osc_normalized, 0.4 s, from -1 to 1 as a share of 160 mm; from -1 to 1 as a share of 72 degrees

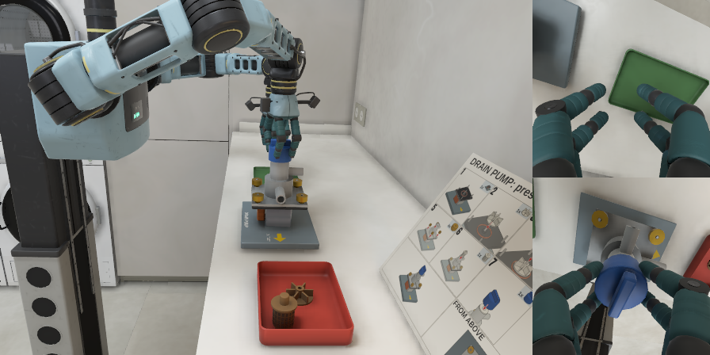R 449 1 207, 0 0 -100, 30 -95 0, 36, tips 19 -26 130, 19 26 131, -19 26 130, -19 -27 130. L 447 238 163, 0 -1 -100, -35 94 -1, 33, tips 18 24 131, 19 -24 131, -19 -23 131, -19 24 131. Base. Camera 377 -920 463, 4 94 -34, 100 -3 4

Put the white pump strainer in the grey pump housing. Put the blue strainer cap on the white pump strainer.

[0.000, -0.001, -0.003, 0.000, -0.001, 0.004, 0.31, 0.004, -0.134, 0.038, -0.013, 0.211, 0.081, -0.013, 0.211, 0.081, -0.013, -0.215, 0.087, 0.000, 0.000, 0.000, 0.000, 0.000, 0.000, 0.41, 0.000, 0.000, 0.000, 0.000, 0.000, 0.000, 0.000, 0.000, 0.000, 0.000, 0.000, 0.000, 0.000, 0.000, 0.000]
